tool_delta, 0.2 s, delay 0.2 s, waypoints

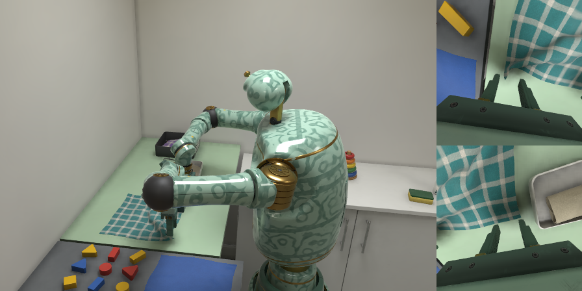R -112 811 1316, 0 100 0, 15 0 99, 41. L -135 808 1114, -1 100 0, 12 1 99, 40. Base. Camera 857, 1 40 91, 100 -3 0

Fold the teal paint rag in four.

R501503510500500498500 L501496514500500500492 B500500500
